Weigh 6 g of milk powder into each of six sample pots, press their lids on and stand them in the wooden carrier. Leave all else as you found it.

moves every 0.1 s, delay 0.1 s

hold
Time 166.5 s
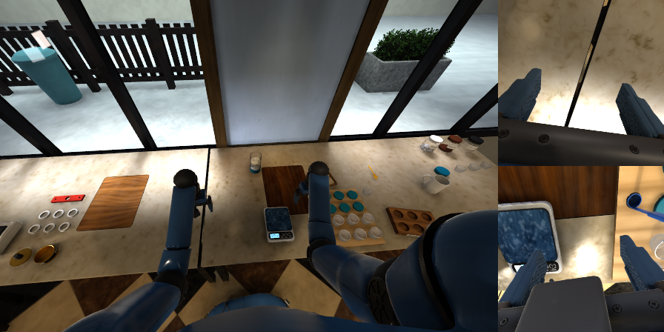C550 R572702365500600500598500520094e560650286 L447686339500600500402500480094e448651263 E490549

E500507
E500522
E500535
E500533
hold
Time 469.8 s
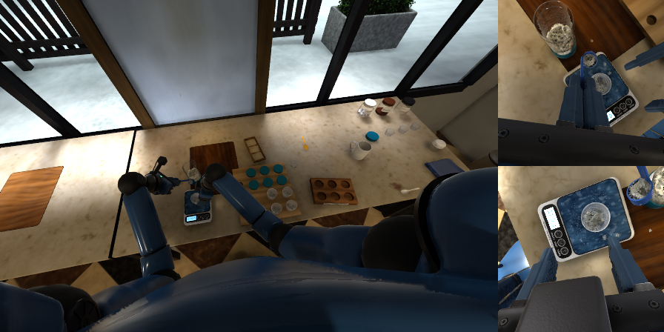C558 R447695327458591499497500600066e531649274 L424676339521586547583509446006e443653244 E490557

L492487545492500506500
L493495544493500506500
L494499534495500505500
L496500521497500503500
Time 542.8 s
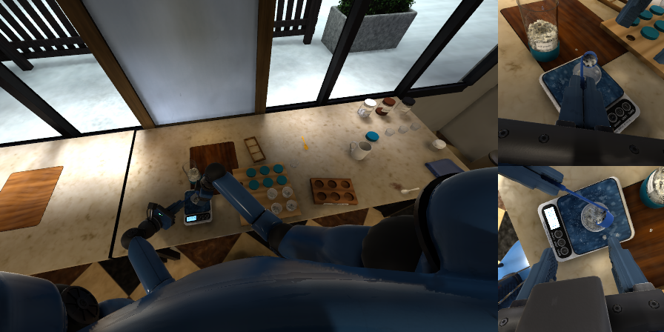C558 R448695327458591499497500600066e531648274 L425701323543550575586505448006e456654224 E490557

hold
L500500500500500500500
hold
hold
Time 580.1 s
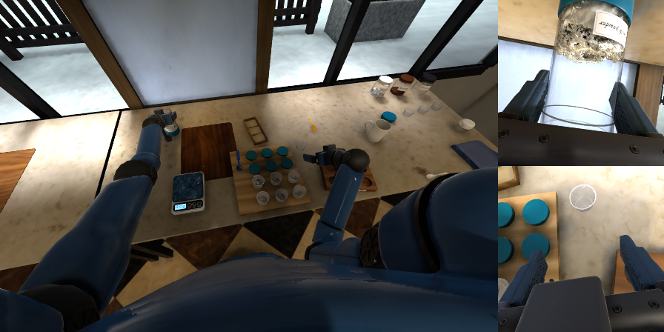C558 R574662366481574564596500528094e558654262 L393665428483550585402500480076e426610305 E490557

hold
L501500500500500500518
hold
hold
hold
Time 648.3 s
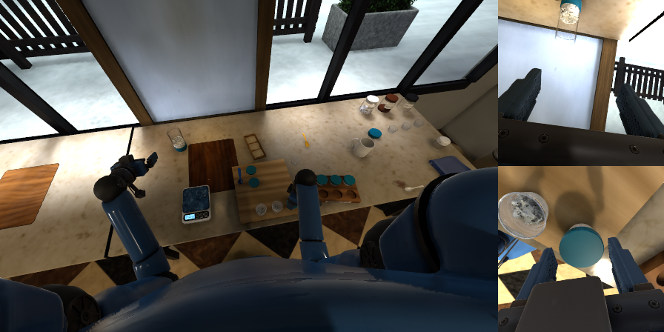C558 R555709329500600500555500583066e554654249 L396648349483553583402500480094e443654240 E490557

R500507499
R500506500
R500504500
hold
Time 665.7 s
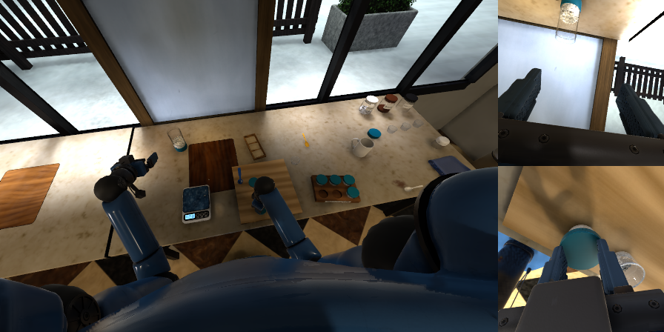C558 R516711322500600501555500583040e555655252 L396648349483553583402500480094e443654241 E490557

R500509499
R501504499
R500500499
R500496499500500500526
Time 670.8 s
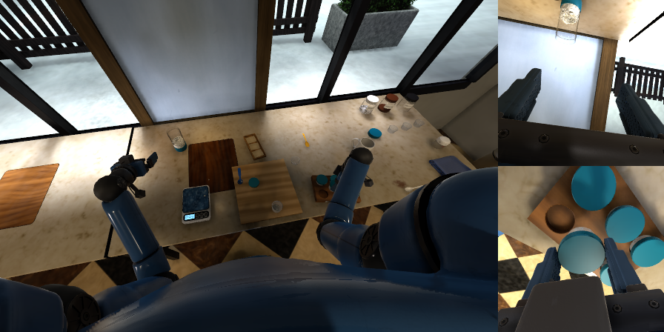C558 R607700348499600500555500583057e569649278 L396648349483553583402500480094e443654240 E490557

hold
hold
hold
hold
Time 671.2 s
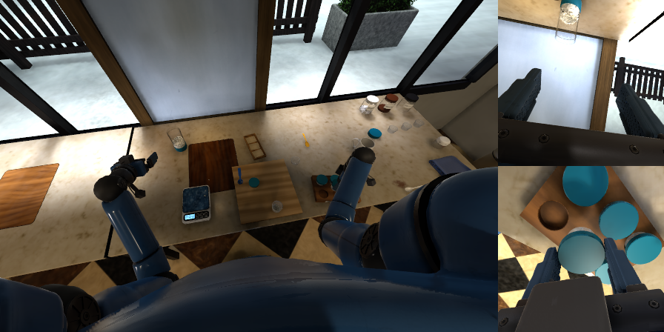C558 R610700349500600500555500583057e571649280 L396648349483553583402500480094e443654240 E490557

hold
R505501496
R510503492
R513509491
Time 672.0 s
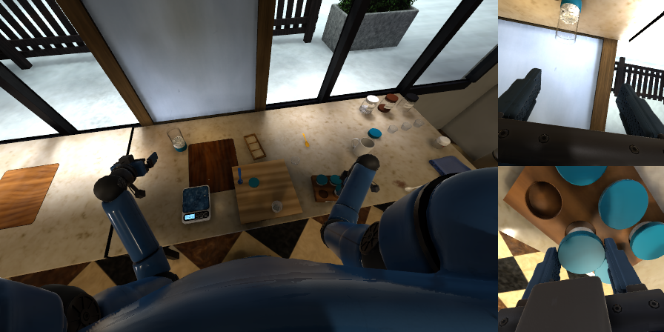C558 R616706345500600500555500583057e572649278 L396648349483553583402500480094e443654240 E490557

R499512500
R499510500
R500509500
R500505500
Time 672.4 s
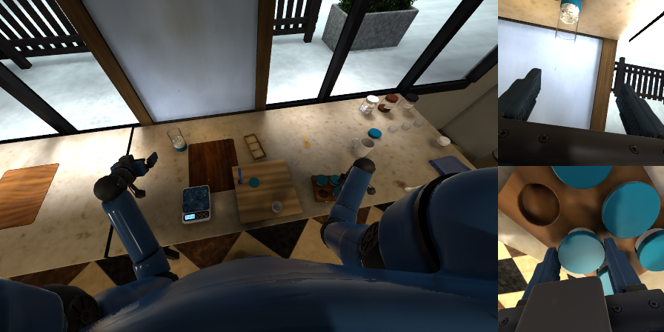C558 R616713345500600500555500583057e572649278 L396648349483553583402500480094e443654240 E490557

hold
hold
R500500500500500500511
hold
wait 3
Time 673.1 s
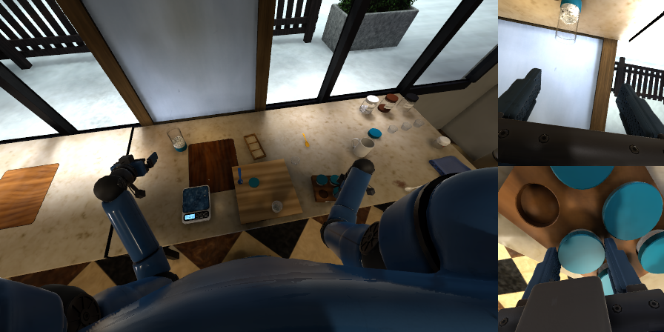C558 R616714345500600500555500583057e572649278 L396648349483553583402500480094e443654240 E490557

hold
hold
hold
R500496500
R500489500
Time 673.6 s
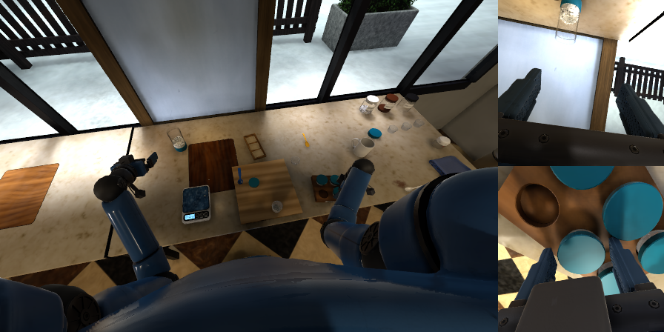C558 R616714345500600500555500583068e572649278 L396648349483553583402500480094e443654240 E490557

R495480500
R487473502
R475476504500499500500
R461489506500498500500
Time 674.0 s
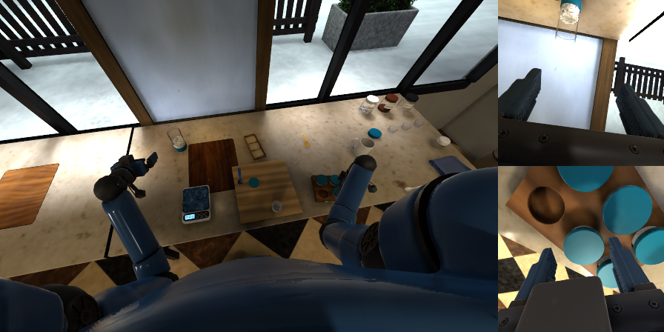C558 R614707345500600500555500583068e570649277 L396648349483553583402500480094e443654240 E490557

R452499507499498500500
R450502508499498501500
R450502508500497501500
R450501508
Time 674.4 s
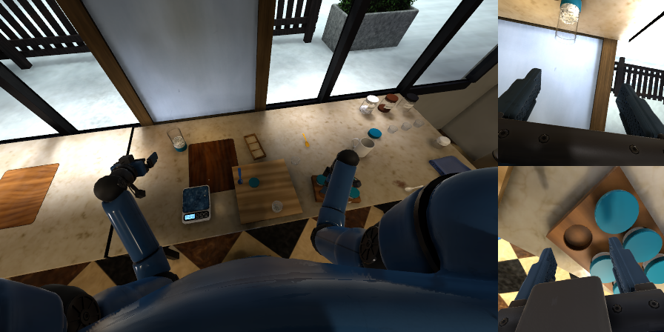C558 R597703348501600500553500585068e564651274 L396648349483553583402500480094e443654240 E490557

R450501507500498500500
R450501508500497500500
R449502508500497501500
R449502508500498501500
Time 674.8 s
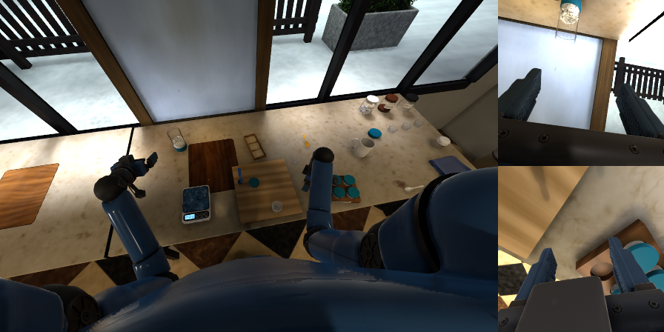C558 R572704351501600500549500587068e558652273 L396648349483553583402500480094e443654240 E490557

R450501508500498501500
R451501508501498501500
R450501508501498501500
R450501508500497500500
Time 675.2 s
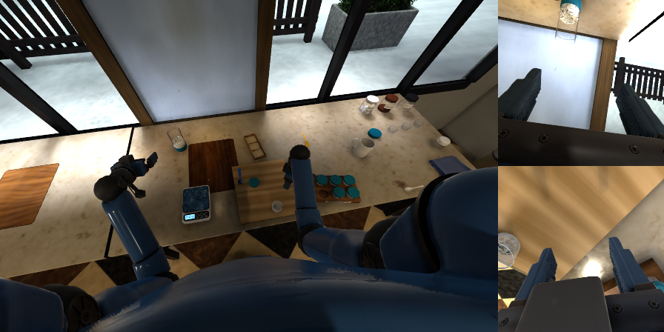C558 R549704354500600500546500589068e553652274 L396648349483553583402500480094e443654240 E490557

R450501508500497500500
R450501508500498501500
R451501508500498501500
R453501508500498501500
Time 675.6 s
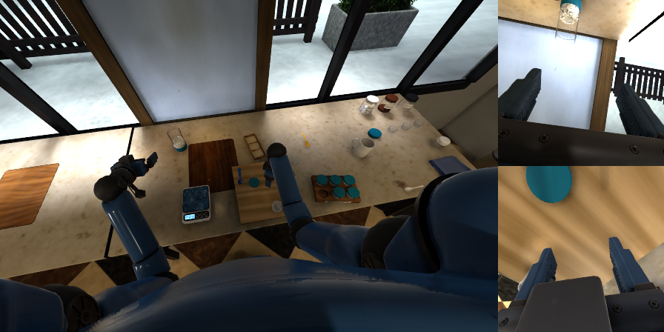C558 R530705357501600500543500590068e547650280 L396648349483553583402500480094e443654240 E490557

R460501506500498501500
R472500504
R485500503500499500500
R495500501
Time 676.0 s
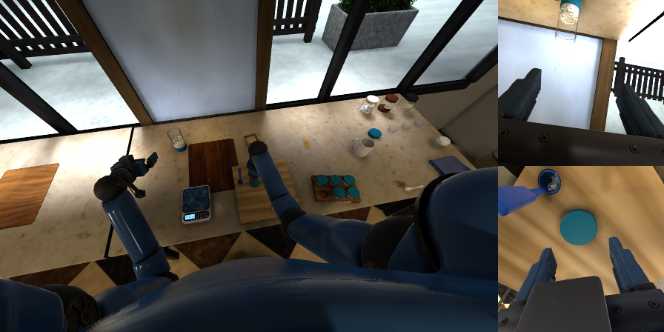C558 R510706359500600500541500591068e541647286 L396648349483553583402500480094e443654240 E490557

hold
hold
hold
R500507500
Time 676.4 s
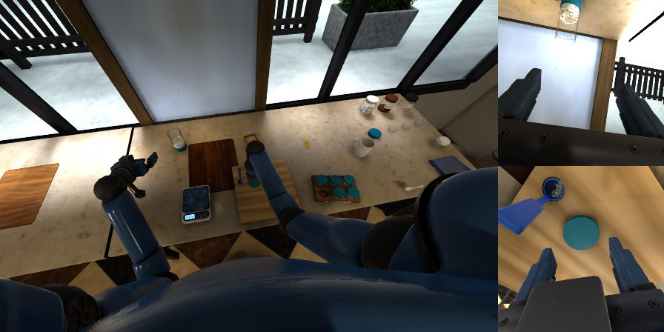C558 R508706360500600500540500592068e540646286 L396648349483553583402500480094e443654240 E490557

R500515500
R500523500
R500527500
R500524500
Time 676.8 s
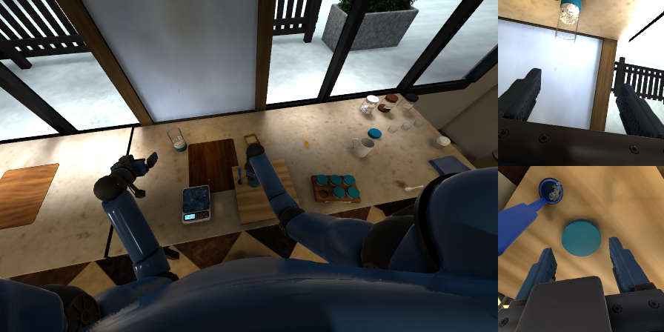C558 R508712360500600500540500592068e540646287 L396648349483553583402500480094e443654240 E490557

R500517500
R500509500
hold
hold
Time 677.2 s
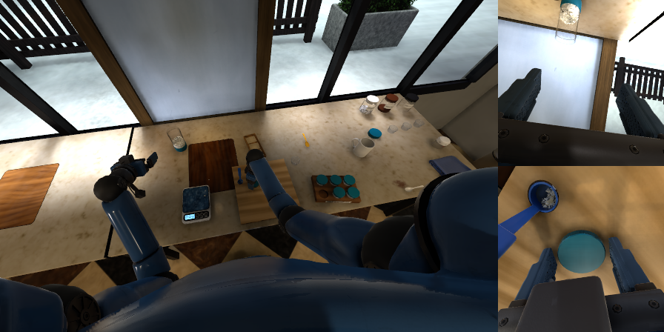C558 R508720360500600500540500592068e539646288 L396648349483553583402500480094e443654240 E490557

R500500499500500500460
R500500499500500500460
R500500500500500500460
hold
hold
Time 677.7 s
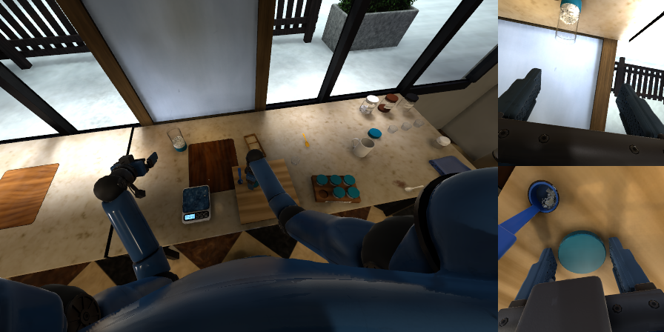C558 R508720360500600500540500592068e539646288 L396648349483553583402500480094e443654240 E490557

R500499500500500500460
R500499500500500500490
R500500500500500500490
R500500499500500500490
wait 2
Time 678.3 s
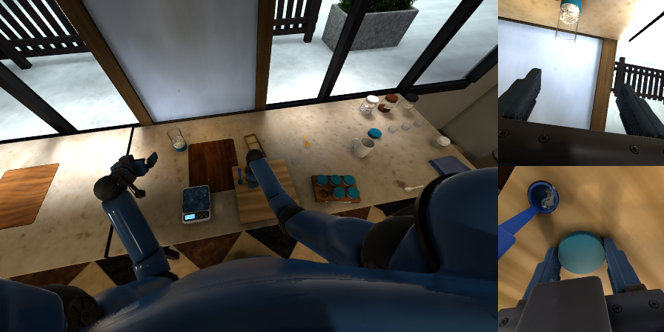C558 R508720360500600500540500592056e539646288 L396648349483553583402500480094e443654240 E490557

hold
hold
R500492500
R501483500
R502470498
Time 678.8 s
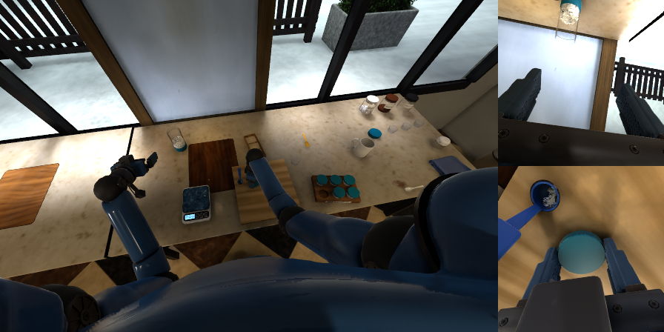C558 R508718360500600500540500592056e539646287 L396648349483553583402500480094e443654240 E490557

R505462493
R514471479500503500500
R524486465500506500500
R529496458500507500500
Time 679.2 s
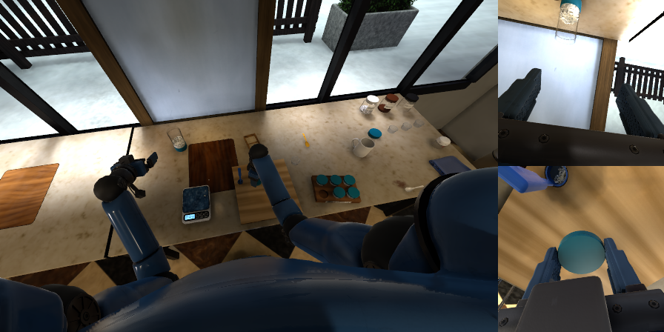C558 R513705353500600500543500590056e542649281 L396648349483553583402500480094e443654239 E490557

R529499457500507500500
R529501458499507500500
R527501462499507500500
R520500471499505499500
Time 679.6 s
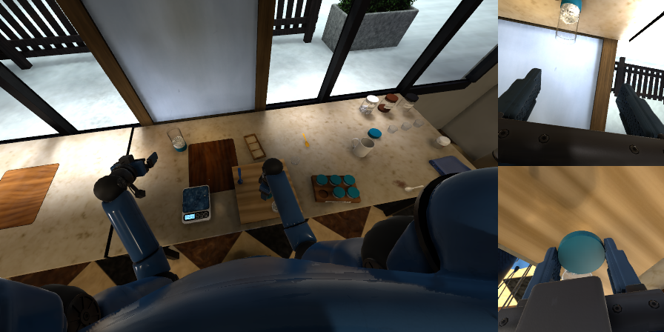C558 R525704336499600500552500585056e551654262 L396648349483553583402500480094e443654240 E490557

R512500482500503499500
R505500492500501500500
hold
R500500500
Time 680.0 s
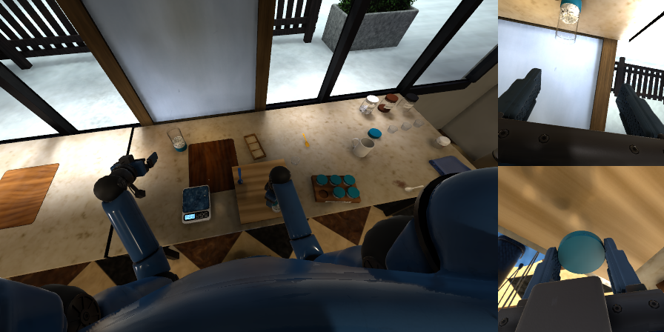C558 R530704329500600500555500583056e554654253 L396648349483553583402500480094e443654240 E490557

hold
R501501499
R505502496
R510504493
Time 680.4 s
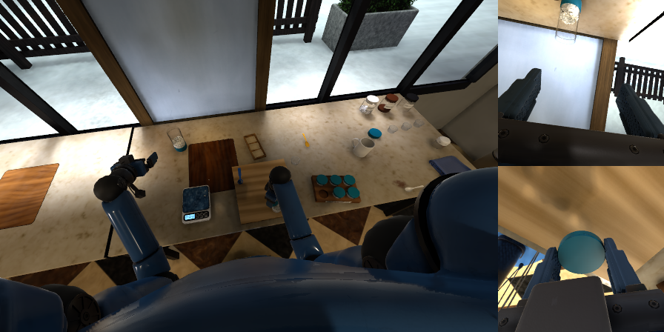C558 R531705328500600500555500583056e554654253 L396648349483553583402500480094e443654240 E490557

R513509491
R514513490
R509512493
R503509498
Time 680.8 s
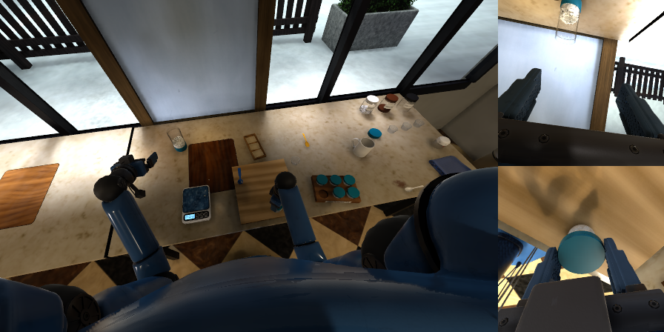C558 R536709325500600500555500583056e555654248 L396648349483553583402500480094e443654240 E490557

R500507500
R500506500500500500510
R500503500500500500509
hold
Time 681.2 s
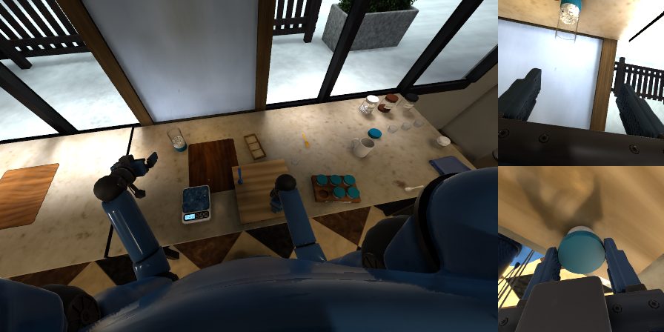C558 R536712325500600500555500583056e556654247 L396648349483553583402500480094e443654240 E490557

hold
hold
R500496500
R500493500
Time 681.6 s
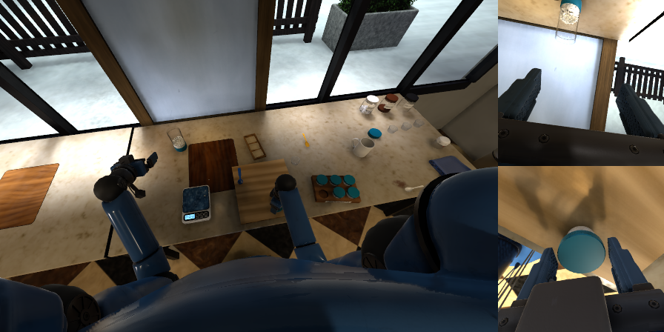C558 R536712325500600500555500583065e556654247 L396648349483553583402500480094e443654240 E490557

R500491500
R500492499
R500495500
hold
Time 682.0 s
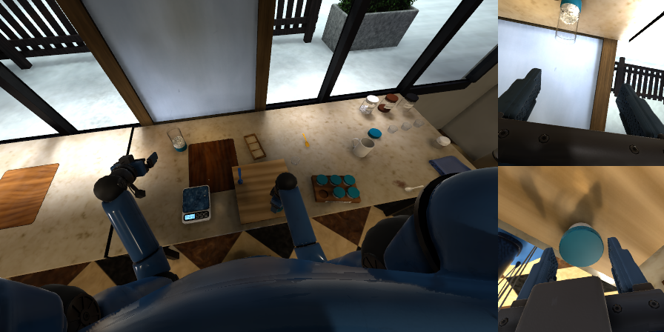C558 R536709325500600500555500583065e556654247 L396648349483553583402500480094e443654240 E490557

hold
R500500499500500500475
hold
hold
hold
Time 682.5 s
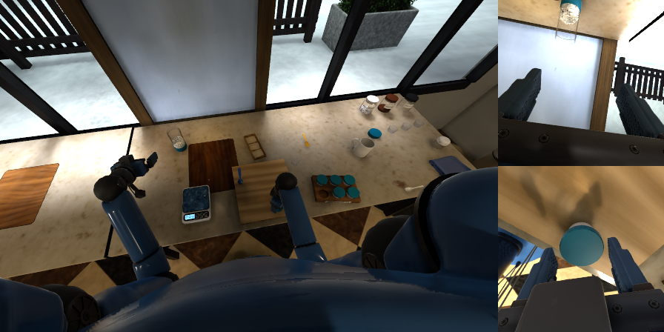C558 R536708324500600500555500583062e556654247 L396648349483553583402500480094e443654240 E490557

hold
hold
hold
R500503500
R500507500
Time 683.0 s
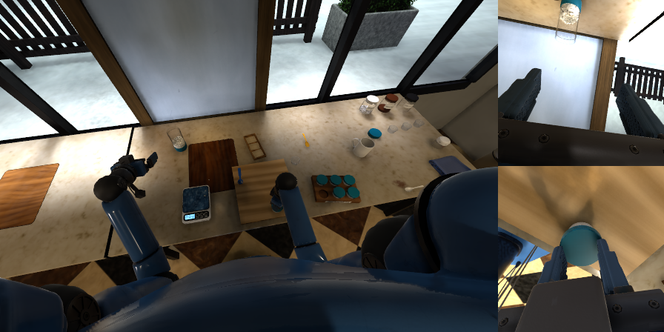C558 R536708324500600500555500583040e556654247 L396648349483553583402500480094e443654240 E490557

R500508500
R500508500
R500511500
R500513500
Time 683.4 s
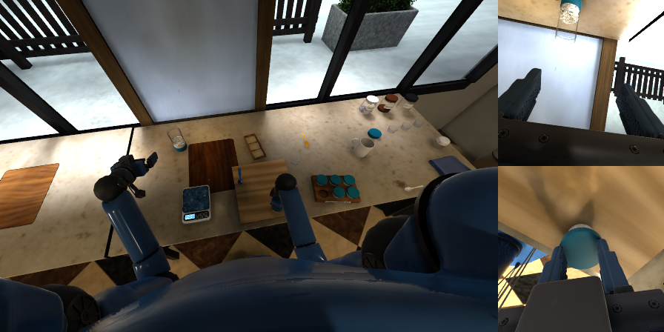C558 R536710325500600501555500583040e556654247 L396648349483553583402500480094e443654240 E490557

R500513500
hold
hold
R501508500
R501504500
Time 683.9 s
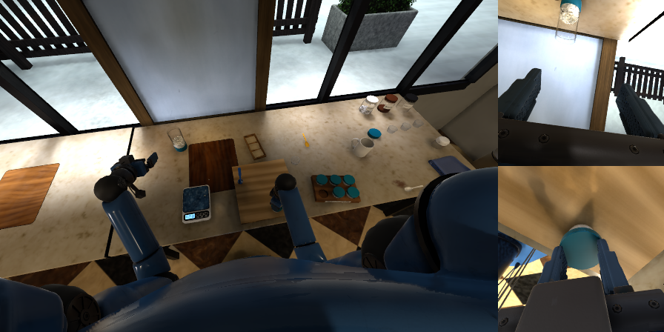C558 R536711326500600500555500583040e556654248 L396648349483553583402500480094e443654241 E490557

R501499500
R500496500500500500526
R500496500
hold
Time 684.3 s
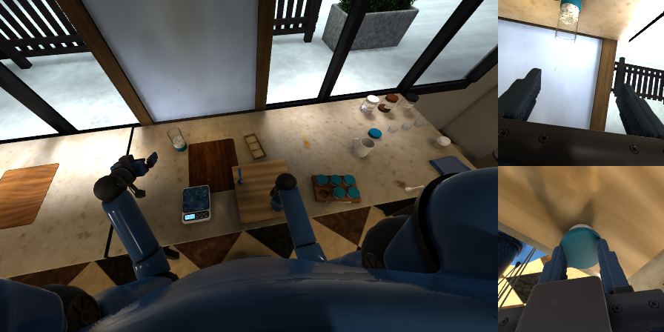C558 R536710324500600500555500583040e556654247 L396648349483553583402500480094e443654239 E490557

hold
R500499500
hold
hold
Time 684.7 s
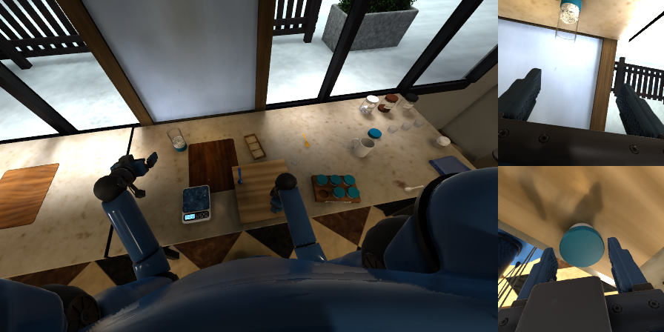C558 R536709325500600500555500583065e556654247 L396648349483553583402500480094e443654240 E490557

R500503500
R500506500
R500507499
R500507499
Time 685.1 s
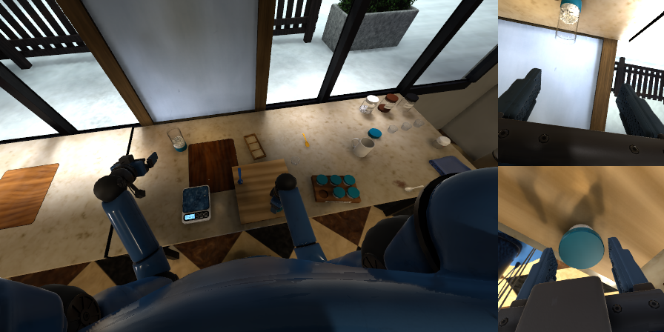C558 R536711325500600500555500583066e556654247 L396648349483553583402500480094e443654240 E490557

hold
hold
R500500500500500500460
R500500500500500500460
R500500500500500500460
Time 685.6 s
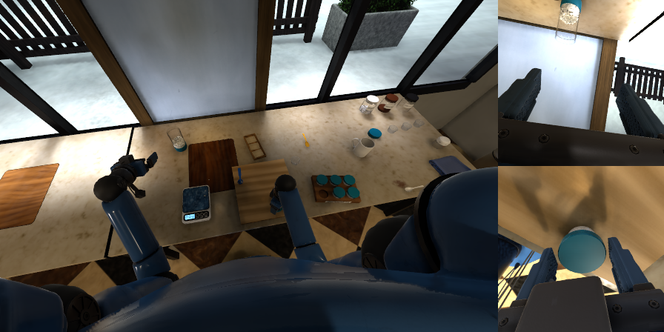C558 R536713324500600500555500583066e556654247 L396648349483553583402500480094e443654240 E490557

hold
R500500500500500500460
R500500500500500500490
R500500500500500500490
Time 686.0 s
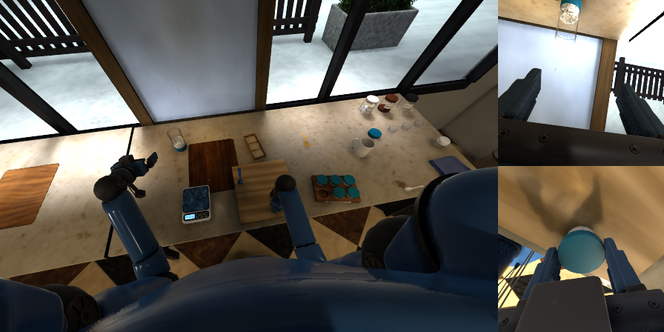C558 R536713324500600500555500583057e556654247 L396648349483553583402500480094e443654240 E490557

R500500500500500500490
hold
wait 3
R500493500
R501484500
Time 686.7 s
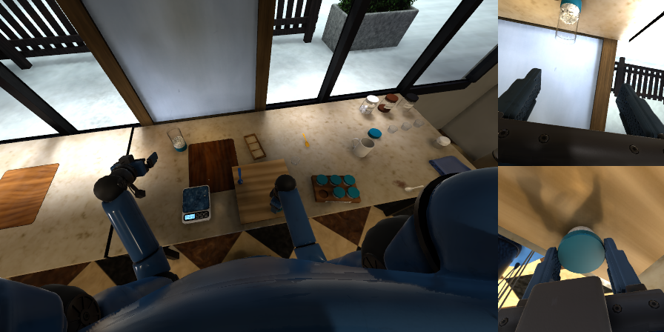C558 R536713325500600500555500583056e556654247 L396648349483553583402500480094e443654240 E490557

R503472501
R508465503
R523475510
R538490516
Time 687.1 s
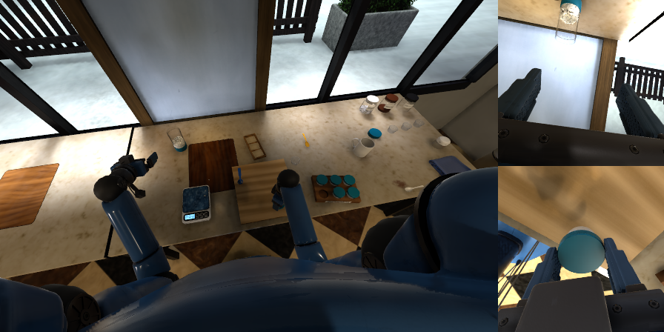C558 R537704325500600500555500583056e555654248 L396648349483553583402500480094e443654240 E490557

R546498519
R548501520
R548502520
R548501519
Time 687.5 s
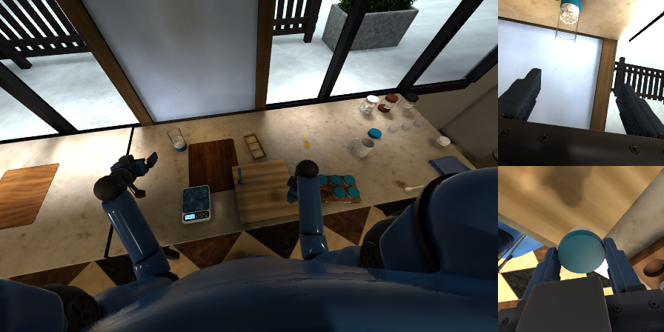C558 R556699333499600500555501583056e555654254 L396648349483553583402500480094e443654240 E490557

R548501519
R547501520
R546501519
R543501518
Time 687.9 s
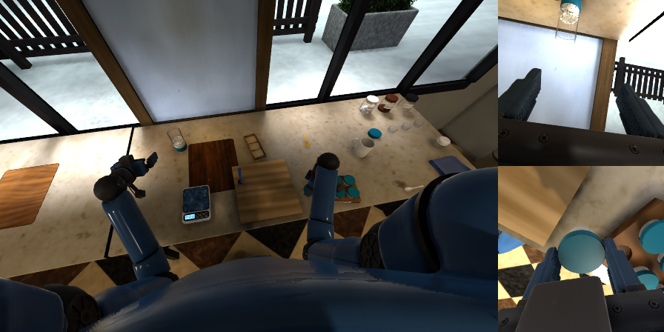C558 R577699342499600500555500583056e558653266 L396648349483553583402500480094e443654240 E490557

R532500514
R521500508
R510500503
hold
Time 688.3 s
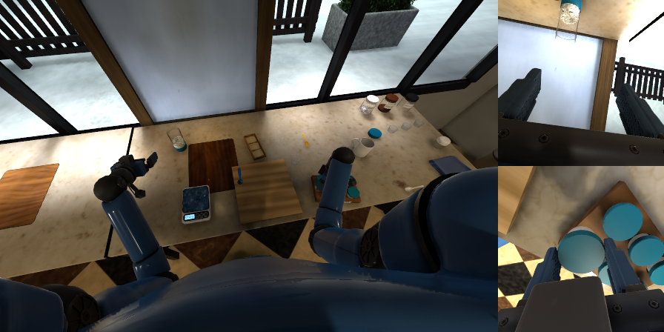C558 R591700348500600500555500583056e563651274 L396648349483553583402500480094e443654239 E490557

hold
hold
hold
R505501497
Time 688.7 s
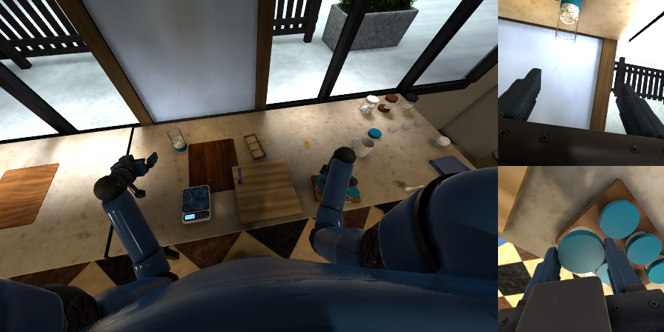C558 R592700349500600500555500583056e563651274 L396648349483553583402500480094e443654240 E490557

R510503493
R513509491
R514516490
R509519494
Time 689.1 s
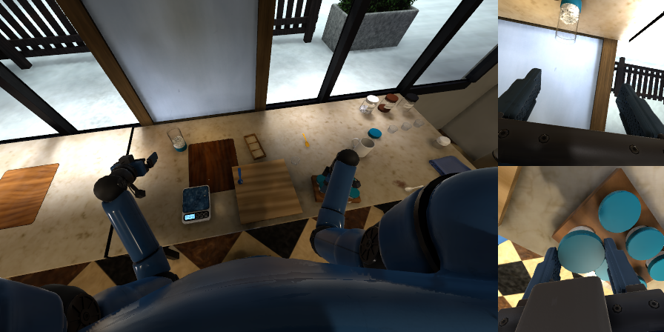C558 R595701347500600500555500583056e564651273 L396648349483553583402500480094e443654240 E490557

R503519498
R500516500
R499513500
R499510500
